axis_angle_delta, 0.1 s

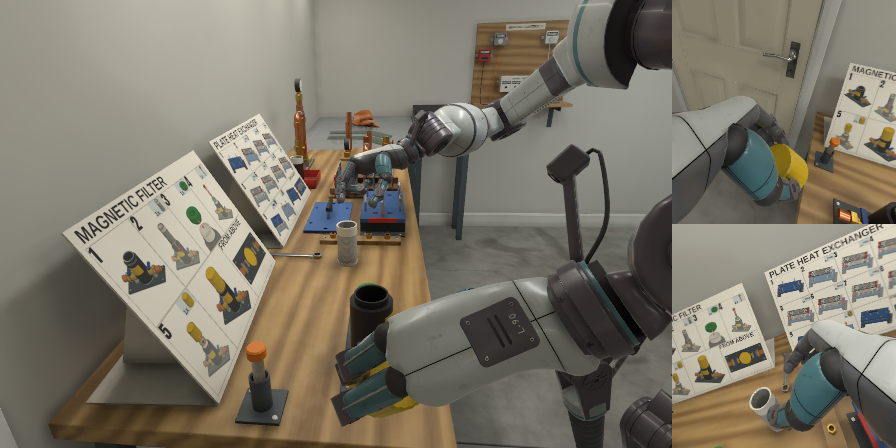R 605 -322 132, 53 60 -60, 75 -66 0, 36, tips 22 19 153, 22 97 155, 9 54 93. L 772 266 179, 12 -63 -77, -98 -18 0, 50, tips 22 -22 153, 31 -92 154, 6 -94 154. Base. Camera 900 555 457, -25 -89 -39, -96 28 -3

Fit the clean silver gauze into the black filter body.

right position: 1.1 1.3 -1.2; gripper: 3.6; thumb: 0.0 0.0 0.0; index: 0.0 0.0 0.0; middle: 0.0 0.0 0.0
left position: 0.0 0.0 0.0; gripper: 3.5; thumb: 0.2 -1.8 -0.3; index: -0.1 1.0 -0.2; middle: 0.1 0.7 -0.2
base: 0.0 0.0 0.0
